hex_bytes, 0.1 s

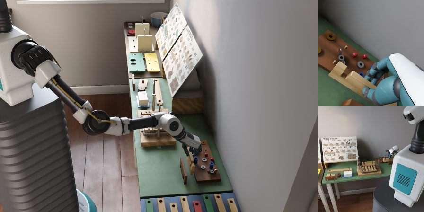R 181 1105 1210, 1 100 0, 99 -1 12, 8, tips 16 36 124, 24 58 126, 6 58 125, -10 42 56, -22 41 51. Base. Camera 1195, 2 57 82, 100 -3 0

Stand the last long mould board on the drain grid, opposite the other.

9197FE7877D97F9801FFF800800800800800800800800800800800800800800800800800800
